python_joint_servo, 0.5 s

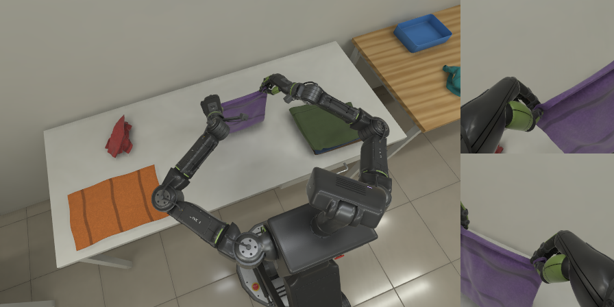R joints 74 41 -59 98 53 -50 54, 626 -91 1095, 33 49 -81, 90 10 42, 0, tips 12 51 119, 21 55 125, 2 59 127, -13 49 122, -27 51 109. L joints 86 40 -72 103 39 -66 64, 624 122 1094, 43 -14 -89, -90 6 -44, 0, tips 16 -47 121, 16 -62 125, 4 -56 124, -13 -53 121, -28 -55 110. Torso joints 400. Base. Camera -37 288 2066, 41 -13 -90, -35 -94 -2
right.servo_j([1.300, 0.710, -1.035, 1.704, 0.918, -0.865, 0.946])
right.gripper.move(0.000)
right.move_thumb(0.012, 0.051, 0.119)
right.move_index(0.021, 0.055, 0.125)
right.move_middle(0.002, 0.059, 0.127)
right.move_ring(-0.013, 0.049, 0.122)
right.move_little(-0.027, 0.051, 0.109)
left.servo_j([1.497, 0.702, -1.263, 1.791, 0.679, -1.151, 1.108])
left.gripper.move(0.000)
left.move_thumb(0.016, -0.047, 0.121)
left.move_index(0.016, -0.062, 0.125)
left.move_middle(0.004, -0.056, 0.124)
left.move_ring(-0.013, -0.053, 0.121)
left.move_little(-0.028, -0.055, 0.110)
torso.move(0.400)
base.move(0.000, 0.000, 0.000)

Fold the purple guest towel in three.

right.servo_j([1.198, 0.799, -1.046, 1.891, 0.842, -0.892, 1.075])
right.move_thumb(0.021, 0.078, 0.102)
right.move_index(0.020, 0.032, 0.114)
right.move_middle(0.004, 0.043, 0.118)
left.servo_j([1.416, 0.768, -1.277, 1.965, 0.641, -1.223, 1.198])
left.move_thumb(0.020, -0.077, 0.102)
left.move_index(0.020, -0.037, 0.115)
left.move_middle(0.005, -0.047, 0.120)
left.move_ring(-0.013, -0.054, 0.121)
torso.move(0.403)
